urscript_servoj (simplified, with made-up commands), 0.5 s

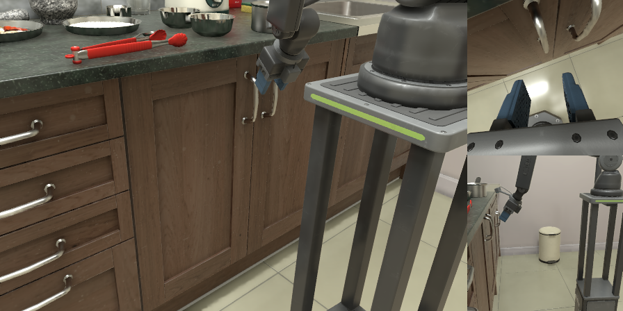R joints 16 51 114 -11 -20 0, 458 -169 777, 56 -9 -83, -9 -99 5, 44. Camera -259 450 1052, 73 -52 -45, -57 -82 3
servoj([0.2817, 0.8959, 1.9911, -0.1984, -0.3490, 0.0001])
rq_move(136)

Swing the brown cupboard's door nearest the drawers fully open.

servoj([0.3066, 1.1493, 1.7850, -0.2536, -0.6519, 0.0705])
